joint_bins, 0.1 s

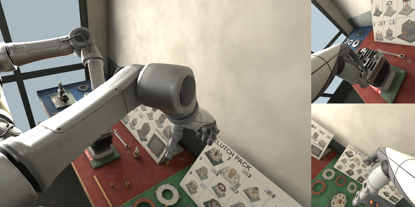R joints 47 126 -28 118 113 -61 24, 474 -512 1373, 0 0 -100, 100 0 0, 104, tips 9 -10 133, 25 112 135, 7 113 135, -11 113 131. L joints 104 13 -100 102 -92 97 -12, 429 -24 1028, 2 3 -100, -50 -87 -3, 0, tips 18 -40 123, 19 -63 124, 7 -47 72, -11 -45 64. Torso joints 822. Base. Camera 155 -748 1757, 53 62 -58, 80 -59 11

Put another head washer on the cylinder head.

128 128 128 128 128 128 128 255 128 128 128 128 128 128 128 128 128 128 128 128 128 128 128 128 128 128 128 1 128 128 128 128 128 128 128 128 128 128 128 128 128 128 128 128
